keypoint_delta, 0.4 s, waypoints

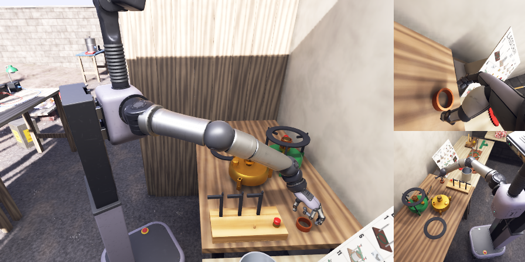R 386 637 535, 0 100 0, 72 0 -69, 65, tips 12 1 104, 20 78 105, 6 78 105, -8 34 55. Base. Camera 697, 0 48 88, 100 1 0

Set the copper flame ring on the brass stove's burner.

R502540500502501495497501502t500500500i500500500m500500500r500500500 B500500500
